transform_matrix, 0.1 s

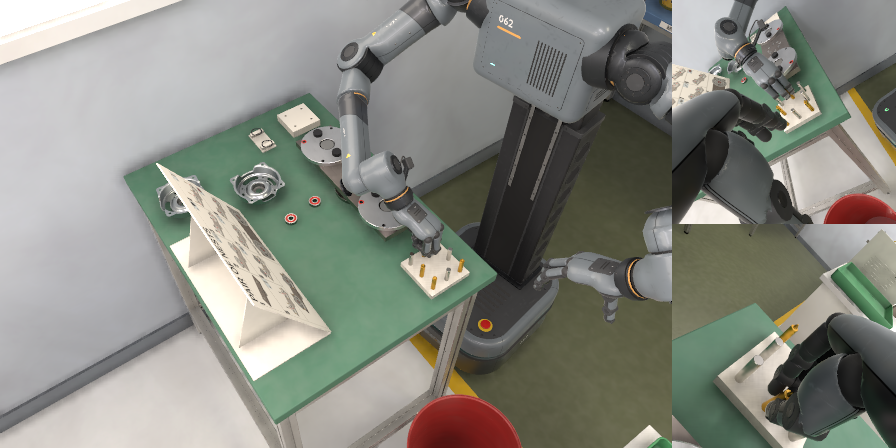R 447 40 48, -1 7 -100, -13 99 8, 3, tips 17 35 124, 24 55 125, 6 54 125, -13 40 67. L 449 380 242, 0 0 -100, 0 100 0, 96, tips 17 13 122, 29 -106 123, 6 -107 125, -18 -107 121. Base. Camera 1109 502 1124, -41 -47 -78, -74 68 -3
right matrix: -0.992 -0.128 -0.006 0.447 -0.128 0.989 0.075 0.040 -0.004 0.075 -0.997 0.048; gripper: 0.003; thumb: 0.017 0.035 0.124; index: 0.024 0.055 0.125; middle: 0.006 0.054 0.125; ring: -0.013 0.040 0.067
left matrix: -1.000 -0.004 0.000 0.449 -0.004 1.000 -0.001 0.380 0.000 -0.001 -1.000 0.242; gripper: 0.096; thumb: 0.017 0.013 0.122; index: 0.029 -0.106 0.123; middle: 0.006 -0.107 0.125; ring: -0.018 -0.107 0.121
base: 0.000 0.000 0.000

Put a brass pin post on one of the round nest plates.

right matrix: -0.992 -0.128 -0.006 0.447 -0.128 0.989 0.075 0.038 -0.004 0.075 -0.997 0.069; gripper: 0.000; thumb: 0.018 0.045 0.121; index: 0.024 0.050 0.123; middle: 0.006 0.051 0.123; ring: -0.013 0.040 0.064
left matrix: -1.000 -0.004 -0.001 0.449 -0.004 1.000 -0.001 0.380 0.001 -0.001 -1.000 0.242
